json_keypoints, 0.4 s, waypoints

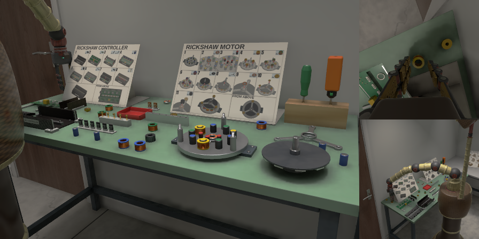R 814 -130 59, 1 -1 -100, 55 -84 1, 43. Base. Camera -817 -548 361, 94 -11 -32, -13 -99 -5
{"arm": {"points": [813.9, -129.1, 178.6, 797.2, -103.3, 58.4, 831.8, -156.2, 58.9]}, "base": [0.0, 0.0, 0.000]}

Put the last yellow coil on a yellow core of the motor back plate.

{"arm": {"points": [808.9, -129.9, 157.2, 792.2, -104.2, 37.0, 826.8, -157.0, 37.4]}}
